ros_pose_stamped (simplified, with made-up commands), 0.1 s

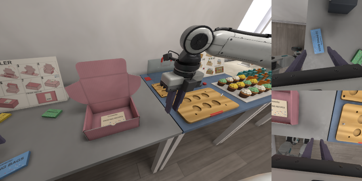R 361 -249 147, -1 0 -100, -1 -100 0, 26. L 388 375 110, -5 17 -98, 97 26 0, 85. Base. Camera 153 -26 440, 77 -24 -60, -29 -96 0
right_pose: {position: {x: 0.3606, y: -0.2491, z: 0.1471}, orientation: {x: 1.000, y: -0.003, z: -0.003, w: 0.000}}
right_gripper: {position: 0.0262}
left_pose: {position: {x: 0.3877, y: 0.3752, z: 0.1103}, orientation: {x: -0.606, y: -0.790, z: -0.054, w: 0.072}}
left_gripper: {position: 0.0850}
base: {forward: 0.0000, left: 0.0000, turn_left: 0.000}

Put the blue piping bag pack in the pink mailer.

right_pose: {position: {x: 0.3605, y: -0.2492, z: 0.1470}, orientation: {x: 1.000, y: -0.003, z: -0.003, w: 0.001}}
left_pose: {position: {x: 0.3793, y: 0.4080, z: 0.1093}, orientation: {x: -0.595, y: -0.797, z: -0.058, w: 0.084}}
